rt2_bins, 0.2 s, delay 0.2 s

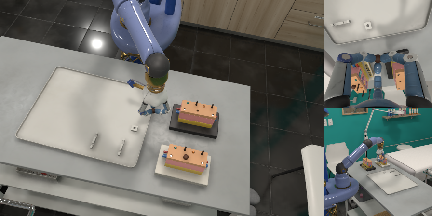R 601 207 934, -1 2 -100, -75 67 2, 12, tips 0 -15 132, 12 7 132, -12 7 132. Base. Camera 1162 271 1805, -56 -3 -83, -20 98 9

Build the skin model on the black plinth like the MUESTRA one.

0 114 165 128 128 129 92 255 128 128 128 128 128 128 128 128 128 128 128 128
